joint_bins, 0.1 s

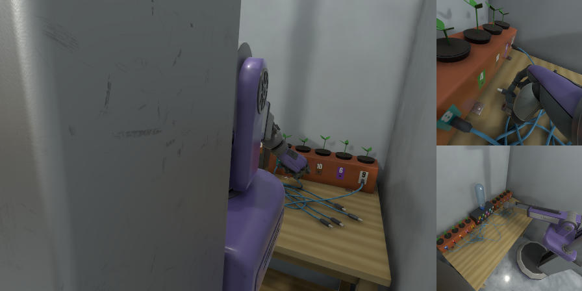R joints -3 72 145 -44 -61 122, 735 -79 34, 40 0 -92, -4 -100 -2, 0, tips 18 37 105, 20 58 104, 7 32 69, -8 28 63, -17 31 55. Torso joints 705. Base. Camera -294 -174 444, 89 35 -30, 38 -92 5

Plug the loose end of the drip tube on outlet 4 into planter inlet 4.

128 128 131 127 129 129 1 128 128 128 128 128 128 128 128 128 128 128 128 129 128 129 128 128 128 128
